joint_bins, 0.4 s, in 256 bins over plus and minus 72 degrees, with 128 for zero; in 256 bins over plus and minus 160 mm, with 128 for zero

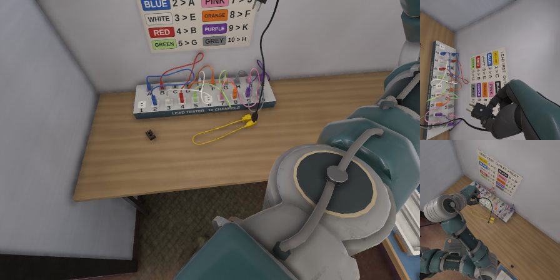R joints 80 97 -29 122 81 -102 1, 345 -446 547, 7 -51 -86, 99 13 1, 3, tips 17 35 124, 15 61 125, 6 45 63, -10 43 56, -22 41 51. Torso joints 787. Base. Head -45 57. Camera 100 -55 694, 38 -38 -84, -71 -71 0

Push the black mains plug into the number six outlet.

137 111 131 125 113 106 130 0 128 128 128 128 128 128 128 128 128 128 128 128 128 128 128 130 128 128 128 128 128
